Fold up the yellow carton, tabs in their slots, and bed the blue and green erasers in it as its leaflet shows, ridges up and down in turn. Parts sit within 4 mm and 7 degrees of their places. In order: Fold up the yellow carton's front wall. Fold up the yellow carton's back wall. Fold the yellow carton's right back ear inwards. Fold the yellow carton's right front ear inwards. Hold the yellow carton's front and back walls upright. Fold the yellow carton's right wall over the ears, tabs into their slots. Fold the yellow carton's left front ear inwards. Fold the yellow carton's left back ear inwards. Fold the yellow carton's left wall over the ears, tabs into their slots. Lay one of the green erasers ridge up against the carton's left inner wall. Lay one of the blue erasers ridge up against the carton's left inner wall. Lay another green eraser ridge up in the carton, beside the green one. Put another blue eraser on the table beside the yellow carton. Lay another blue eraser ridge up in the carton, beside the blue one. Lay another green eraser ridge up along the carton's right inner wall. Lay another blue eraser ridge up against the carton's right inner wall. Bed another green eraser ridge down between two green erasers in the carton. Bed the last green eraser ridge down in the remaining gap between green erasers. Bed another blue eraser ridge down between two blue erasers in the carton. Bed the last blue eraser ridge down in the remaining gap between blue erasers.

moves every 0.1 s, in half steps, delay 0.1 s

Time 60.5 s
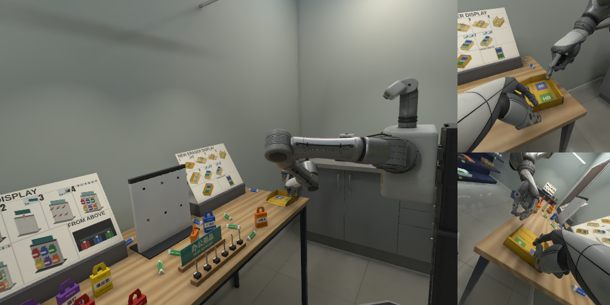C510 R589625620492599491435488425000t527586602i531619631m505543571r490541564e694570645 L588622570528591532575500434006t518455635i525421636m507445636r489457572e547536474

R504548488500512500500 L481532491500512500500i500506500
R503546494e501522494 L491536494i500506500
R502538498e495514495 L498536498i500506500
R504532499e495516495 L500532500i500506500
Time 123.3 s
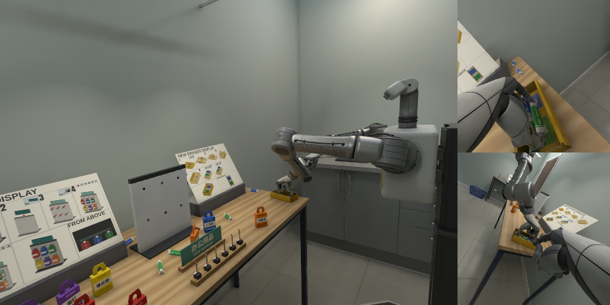C510 R628610637480597483412475459000t527585602i531619631m505543570r490541564e744551645 L578634602500600500570500429046t512492634i517408635m507452568r489453560e562538514

Lt499502500i500497500
Lt499504500i500496500
hold
Lt500501500i500499500
L500496498498500498500i500498500m500501504r500502504
L498492498489500492500t500499500m500501506r500502505
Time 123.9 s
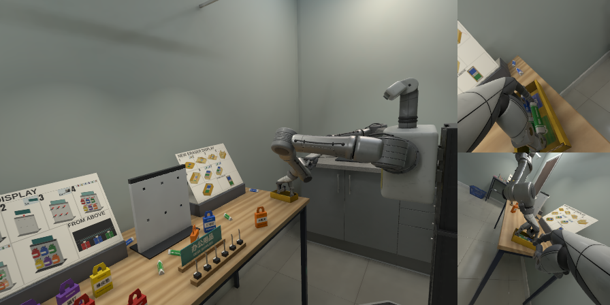C510 R628610637480597483412475459000t527585602i531619631m505543570r490541564e744551645 L578634602500600500570499429050t511494634i517404635m507452569r489454561e562538514

L498488500480500485500r500502505
L497484504475500478500m500500505r500501504
L497484504473500477500m500500503
L498486502473500477500i500501500
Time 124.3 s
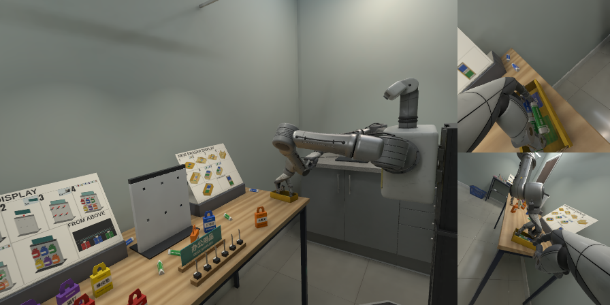C510 R628610637480597483412475459000t527585602i531619631m505543570r490541564e744551645 L578632602514598484569479431050t511494634i516402635m507453576r489456567e565532517

L500490498477500480500e522490526
L508494489486500486500
L515498480i500502501
L518500477498500500500i500503501
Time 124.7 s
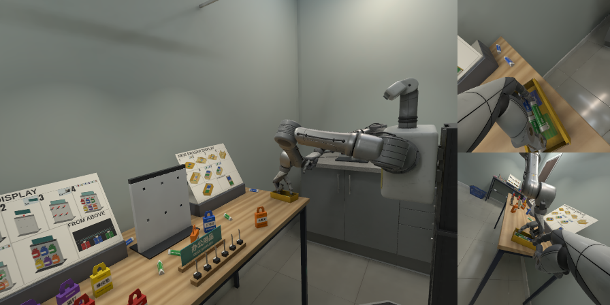C510 R628611637480597483412475459000t527585602i531619631m505543570r490541564e744551645 L580630601524593474566464434050t511494634i516402635m507453576r489456567e567530519

L518500477
L518500477
L516498478i501502500
L506488491504500503500
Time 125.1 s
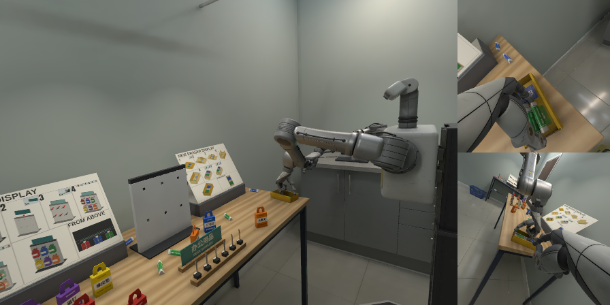C510 R628610637480597483412475459000t527585602i531619631m505543570r490541564e744551645 L583630597523594473566465434049t511494634i516404636m507453576r489456567e566528518

L496470501509500508500i501500500
L493442503518500515500i500499500m500500501r500500501e499462484
L498424500523500520500t500501500m500500502r500501503e498448475
L501442496518500515500i499499500m500500503
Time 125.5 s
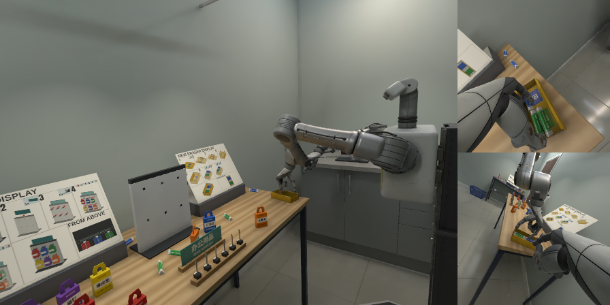C510 R628611637480597483412475459000t527585602i531619631m505543570r490541564e744551645 L582620598514598484569479431049t511494634i517404636m507453577r489456569e565521514

L503476496
Lm500500502r500500501
Lr500500501
hold
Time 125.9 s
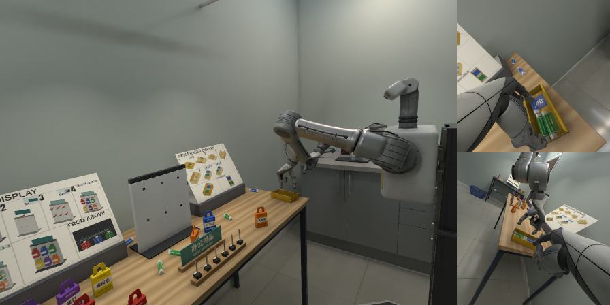C510 R628611637481597483412475459000t527585602i531619631m505543570r490541564e744551645 L582618598511598487569483430050t511495634i516403636m507453580r489457571e565519513

hold
L501496494
hold
hold
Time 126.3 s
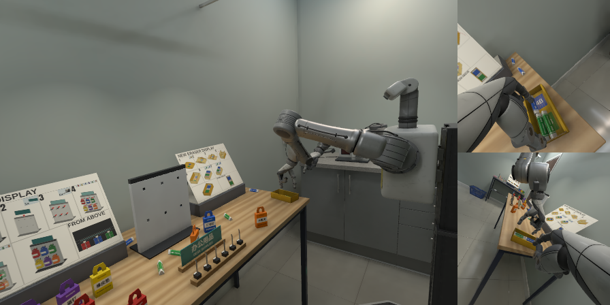C510 R628610637480597483412475459000t527585602i531619631m505543570r490541564e744551645 L582617598511598487569483430050t511495634i516403636m507453580r489457571e565519513

hold
R487488478502500498500 L490464476t499505500i500495500
R474478457505500495500 L479428452502502500500t499509500i500491500
R466472444507502493500 L465404428t498511499i500489499e481430416
R467474442507502493500 L456406408498504498500e482428400
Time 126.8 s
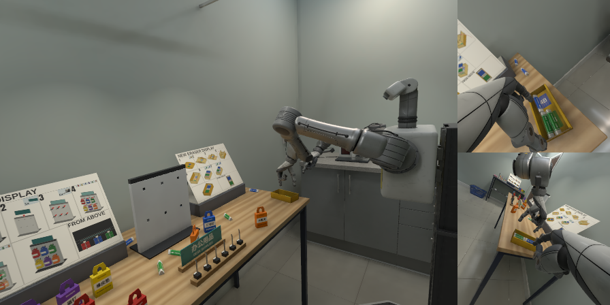C510 R625608633483597485412478459000t527585602i531619631m505543570r490541564e740549646 L580608592511599488569484429061t510501634i516396636m507453580r489457571e562511502

R468474444505500495500 L444432392491504492500i500497500e477446389
R470476449505500495500 L438464381486504488500t500501500e476468387
R468476450505502495500 L433488374484504487500e478484387
R468476448505502495500 L432496370486506488500e482494386
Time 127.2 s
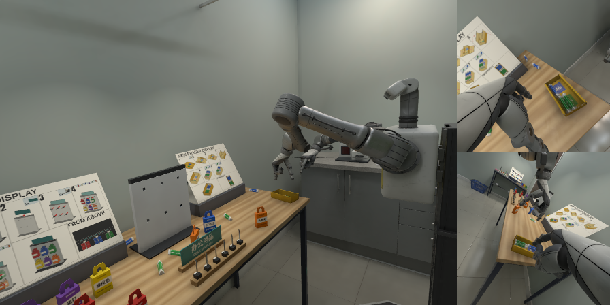C510 R619603622487599489410484459000t527585602i531619631m505543570r490541564e733549647 L569597570516597482566476428068t509507633i516391635m507453580r489457571e558502478

R468474448505500495500 L434498368489506492500e485502378
R470474449505500495500 L435498364496504497500e491510367
R470474449505502495500 L435498362505504505500e500518350
R468476446505502495500 L437500362513506510500e510530336
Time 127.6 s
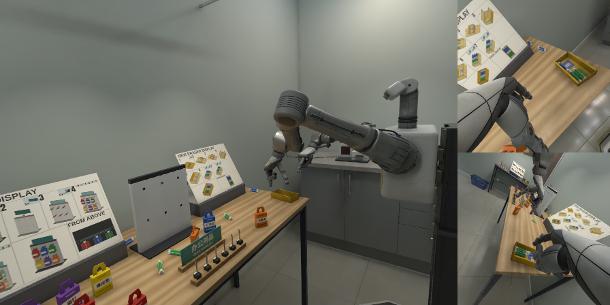C510 R613599612491599493409489459000t527585602i531619631m505543570r490541564e723549649 L556596543519596478562471427068t509506634i516391635m507453580r489457571e557504449

R468476446505500495500 L439500363520506515500e526544324
R468476448505500493500 L439500363523504518500e545554321
R470476449505500493500 L442504367523504518500e561556336
R470474449505502495500 L445510376520504515500e569550361
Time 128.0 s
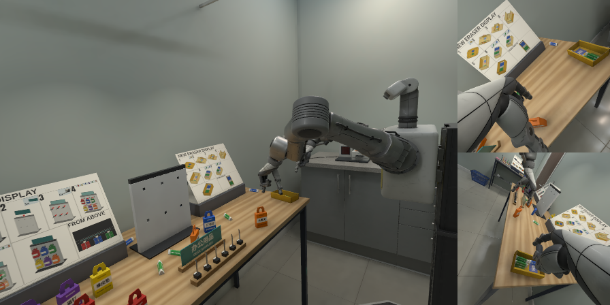C510 R606594601496600496409495459000t527585602i531619631m505543570r490541564e710548649 L543596516507599492562489422068t509506634i516391635m507453580r489457571e566514412

R469476451505502495500 L452518393513504510500
R471476455505500495500 L459520412507502507500
R482486473 L476512449
R495494491 L493504481
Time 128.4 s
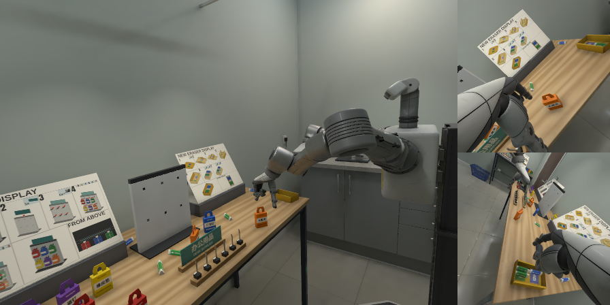C510 R600589592500600500408500460000t527585602i531619631m505543570r490541564e698547648 L533600495500600501560501420068t509506634i516391635m507453580r489457571e578520395

hold
hold
hold
hold
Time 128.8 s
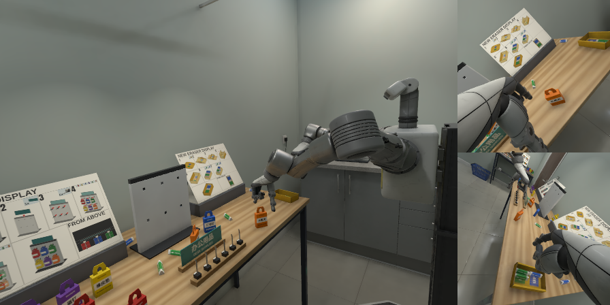C510 R600589592500600500408500460000t527585602i531619631m505543570r490541564e698547648 L533600494500600500560500420068t509506634i516391635m507453580r489457571e578520395

L502498502
hold
hold
hold
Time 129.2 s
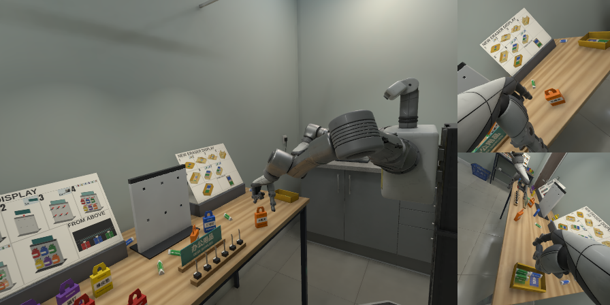C510 R600589591500600500409500460000t527585602i531619631m505543570r490541564e698547648 L533600495500600500560500420068t509506634i516391635m507453580r489457571e578520395

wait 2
Rt498494508i497499501 L502498500
Rt494473524i493497502m501500502r500500501
Rt486433533i490495503m501502505r500501504
Rt485421523i491495502m501504508r500502506
